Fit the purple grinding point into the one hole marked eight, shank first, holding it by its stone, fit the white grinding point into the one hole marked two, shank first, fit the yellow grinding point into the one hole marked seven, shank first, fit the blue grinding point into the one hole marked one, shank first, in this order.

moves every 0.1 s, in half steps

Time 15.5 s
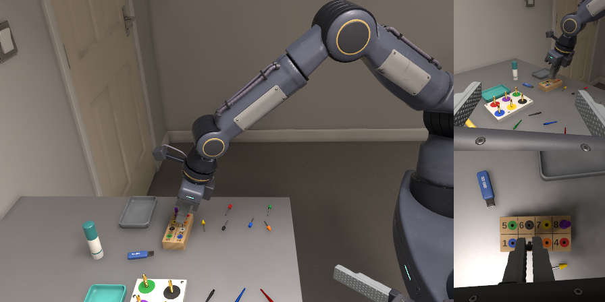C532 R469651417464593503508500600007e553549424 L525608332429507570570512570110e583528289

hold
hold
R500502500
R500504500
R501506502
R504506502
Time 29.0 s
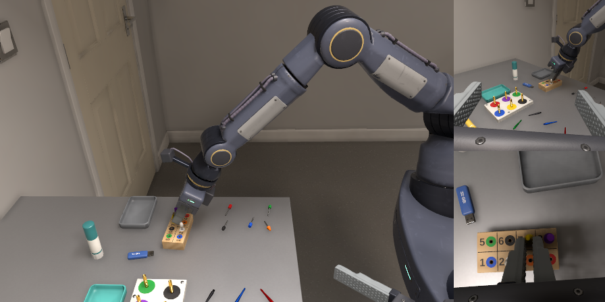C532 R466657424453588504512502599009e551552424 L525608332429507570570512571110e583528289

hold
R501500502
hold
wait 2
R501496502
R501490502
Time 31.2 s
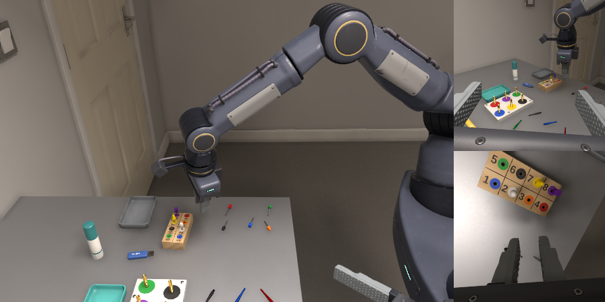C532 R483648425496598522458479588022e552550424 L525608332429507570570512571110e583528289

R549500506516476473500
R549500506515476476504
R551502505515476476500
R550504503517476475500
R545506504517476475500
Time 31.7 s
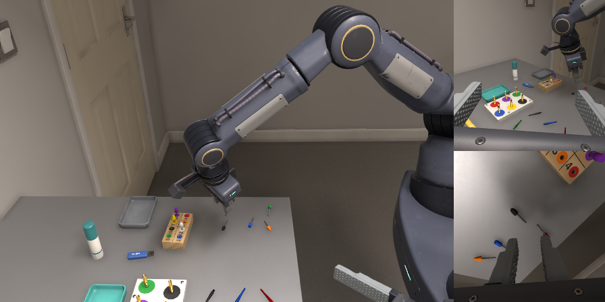C532 R495649425511592536435479573026e552551418 L525608332429507570570512570110e583528289

R544508505516476473500
R541510504515476476500
R538512504515476476503
R535514503517476475500
R528514503517476475500
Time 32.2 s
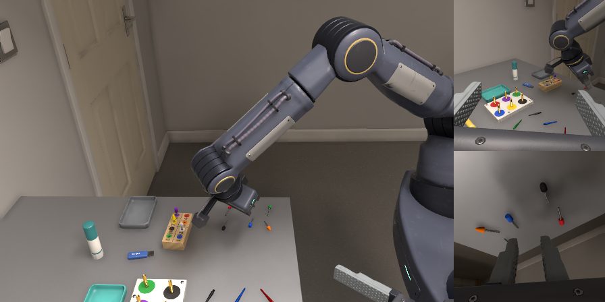C532 R506652426522582553416488553026e552555412 L525608332429507570570512571110e583528289

R526518502517476475500
R518520502513480477500
R511520502511482481500
R506516501508486487500
hold
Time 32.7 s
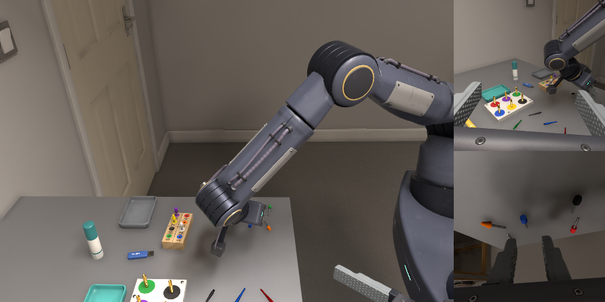C532 R509657426526570566407499537029e549563406 L525608331429507570570512571110e583528289

hold
R504498502
hold
hold
R504508502500498500488
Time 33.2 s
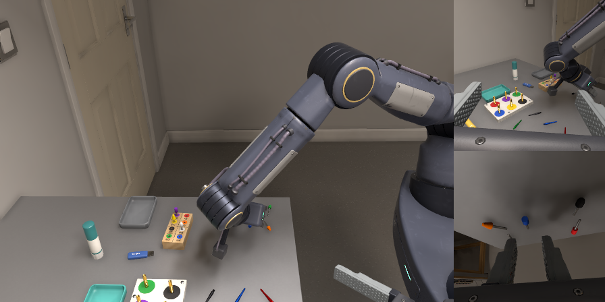C532 R510657426526569567407500536029e549563406 L525608331429507570570512571110e583528289

R506516501500494500500
R506522501
R504520499
R504518502
R501514502
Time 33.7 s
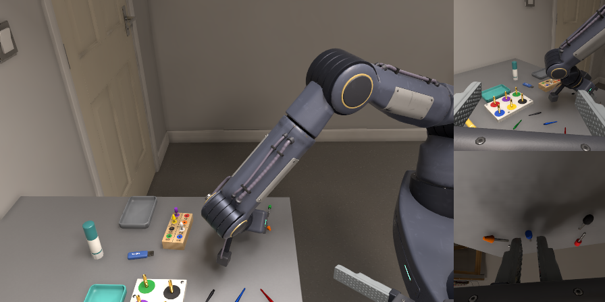C532 R511662426524569568406500533017e548565404 L525608331429507570570512571110e583528289

R501508502
hold
R503500501
R503500501500500500483
hold
hold
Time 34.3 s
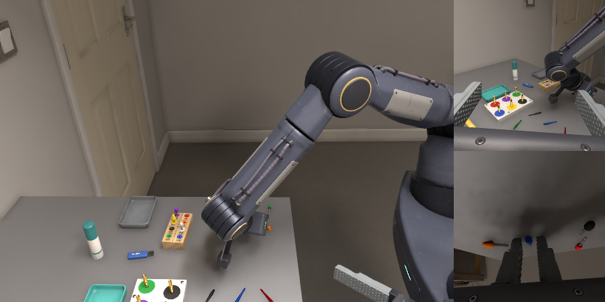C532 R510663426524569568406500533016e548566404 L525608332429507570570512571110e583528289

hold
hold
hold
R501492502
R501484502498500501500
R499480503492508510500
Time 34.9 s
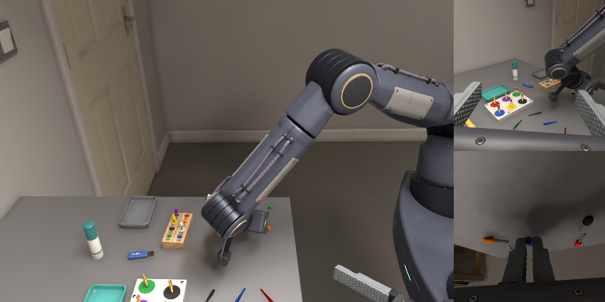C532 R510662426524570567406499534007e548565405 L525608331429507570570512570110e583528289

R497480499489516519500
R494480499485520524500
R489478495483522525500
R482478495484522527500
R478480493484522527500
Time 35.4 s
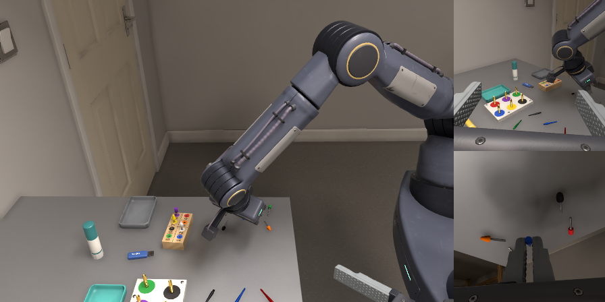C532 R507656425517583553416484552007e552555411 L525608332429507570570512570110e583528289

R476480492483520525500
R473480492483522525500
R469480489484522527500
R468482488484522527500
R465482487483522528500
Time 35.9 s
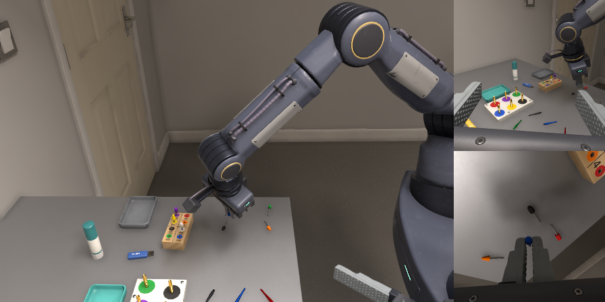C532 R498652422505593537434475571007e555549416 L525608331429507570570512570110e583528289

R462484487483520528500
R460484486484520527500
R461486485484522527500
R461488485483522528500
R462490487483522528500
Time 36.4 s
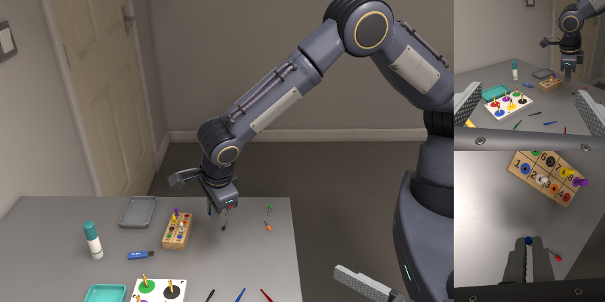C532 R488648418487596524456473586007e557545418 L525608331429507570570512571110e583528289

R461490488484520527500
R462490487484520527500
R464492485483522525500
R465494487482522527500
R467498490484522527500
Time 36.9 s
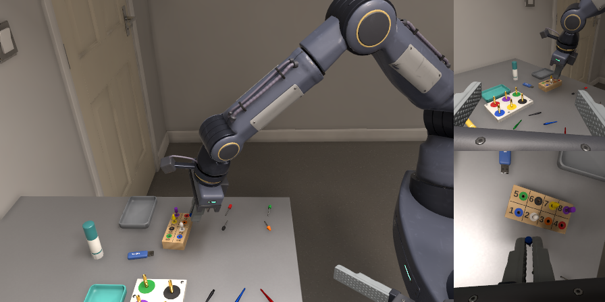C532 R477647414467594514481479596007e558544418 L525608331429507570570512571110e583528289

R472500490484522527500
R475502490484520527500
R478502493484520527500
R482506495484522527500
R487508494484522527500
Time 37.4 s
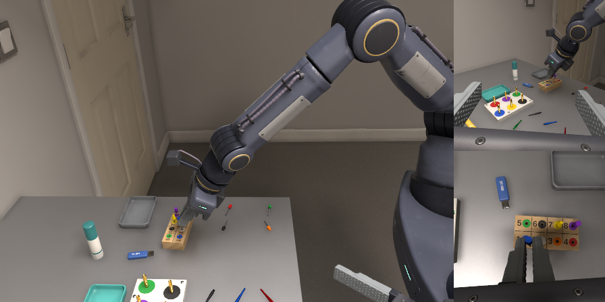C532 R471648412448585510504491600007e559545411 L525608332429507570570512571110e583528289

R491510497487518523500
R494510499490514518500
R498510501493508512500
R503508501
R504504502
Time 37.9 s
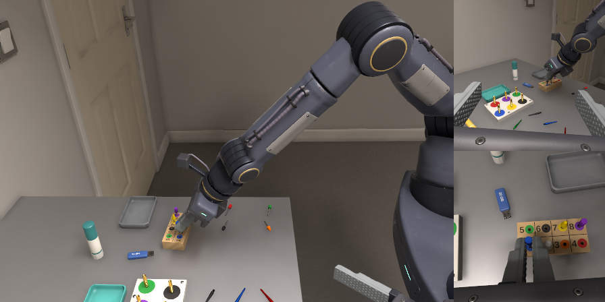C532 R469651411439579509513499599007e559548404 L525608332429507570570512571110e583528289

hold
hold
R501502502
R501504502
R501506502
R503506501
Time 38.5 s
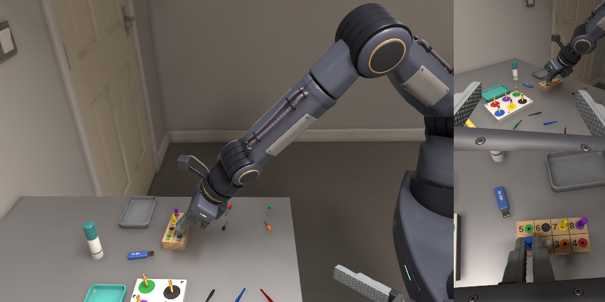C532 R469652411439579509513499599007e559549404 L525608331429507570570512571110e583528289

R503508501
R503506501
R503504501
hold
hold
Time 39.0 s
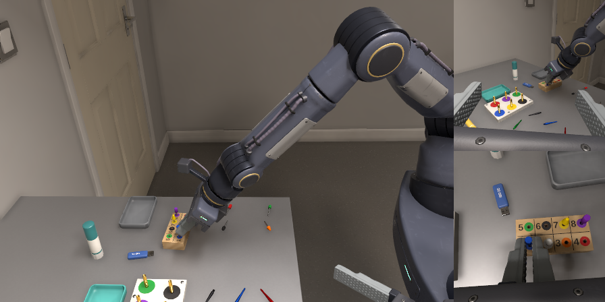C532 R469654411439579509513499599007e558550403 L525608332429507570570512571110e583528289

hold
R501498502
R501504502
R501510502
R503512501
R504510502
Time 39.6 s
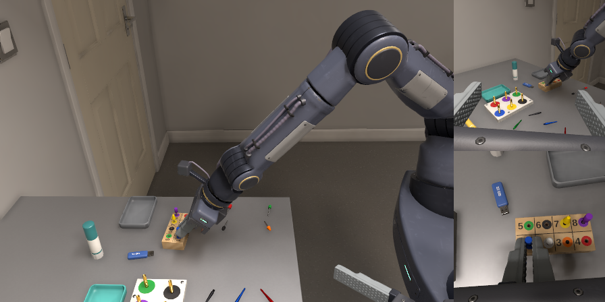C532 R469655411439579509513499599007e557551402 L525608331429507570570512571110e583528289

R504508502
hold
R501502502
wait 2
R501502502500500500510
R501502502500500500506
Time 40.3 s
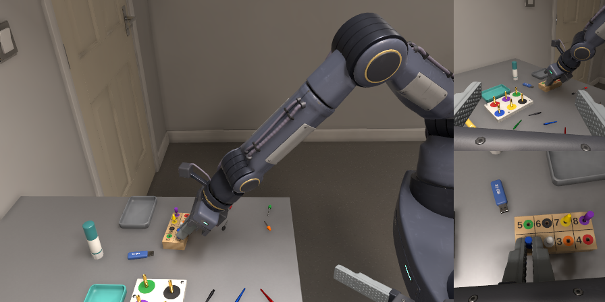C532 R469656411439579509513499599007e557552402 L525608331429507570570512571110e583528289

hold
hold
hold
hold
R503494501
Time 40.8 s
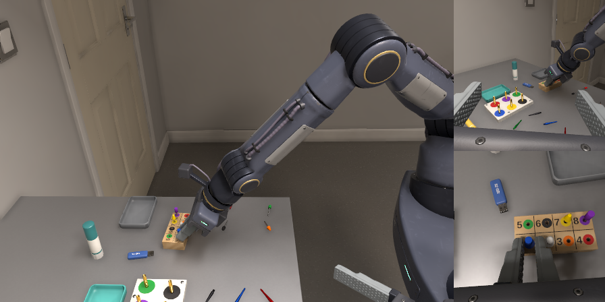C532 R469657411439579509513499599013e557552402 L525608331429507570570512571110e583528289

R503488501
R501478502
R501470502
R509462503499496496506
R520454506499490488500
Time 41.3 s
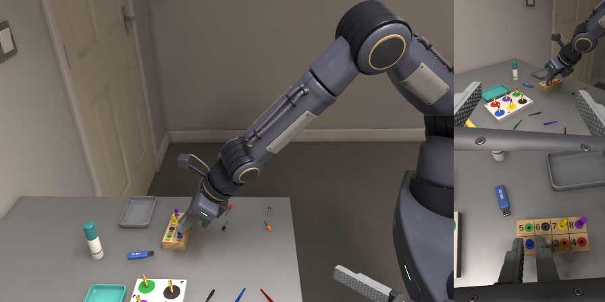C532 R470650411441580508511499599013e559547405 L525608331429507570570512571110e583528289

R537446512501486483517
R556440516500484481500
R569438517498482479527
R575436520498482479500
R567442518500484481500
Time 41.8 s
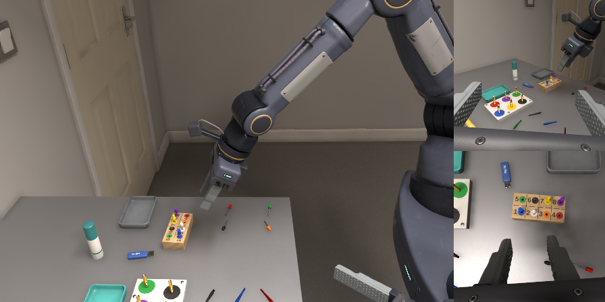C532 R486634415455589499495498600040e569532426 L525608332429507570570512570110e583528289

R555448514498486482500
R537458509499488484500
R522466507499492488500
R512476504500494493500
hold
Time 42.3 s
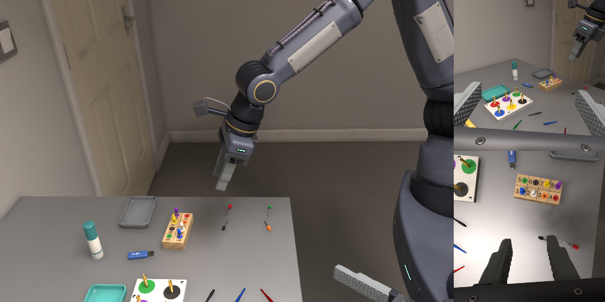C532 R493625417464593495487500599040e576526436 L525608332429507570570512570110e583528289

hold
hold
hold
hold
hold
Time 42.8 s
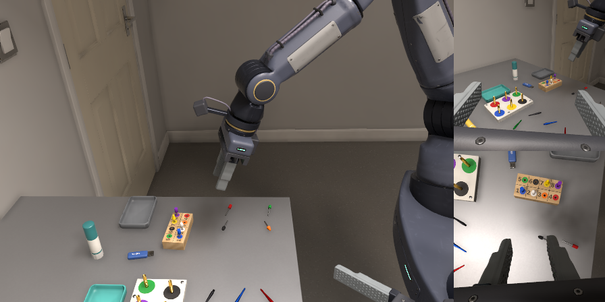C532 R493625417465593495487500599040e577526436 L525608332429507570570512570110e583528289

hold
hold
hold
hold
hold
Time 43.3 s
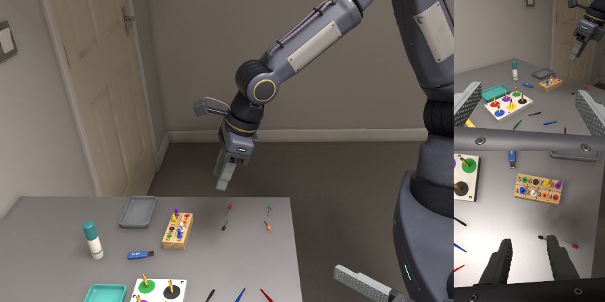C532 R493625417465593495487500599040e576526436 L525608332429507570570512571110e583528289

done
